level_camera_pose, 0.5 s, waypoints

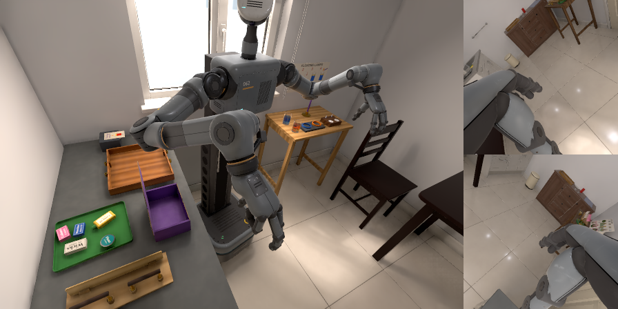R 95 412 280, -1 100 1, 61 1 -79, 96, tips 17 -13 122, 29 106 123, 6 107 125, -13 40 67. L 636 427 820, 0 100 0, -30 0 95, 96, tips 17 13 122, 29 -106 123, 6 -107 125, -18 -107 121. Base. Camera 860, 5 62 78, 100 -9 0
R524603320499600501561501421096t500500500i500500500m500500500r500500500 L659607455500600500470500595096t500500500i500500500m500500500r500500500 B500500500

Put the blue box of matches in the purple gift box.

R523603320499600501562501422096r500500501 L659607455500600499470501595096 B451508323
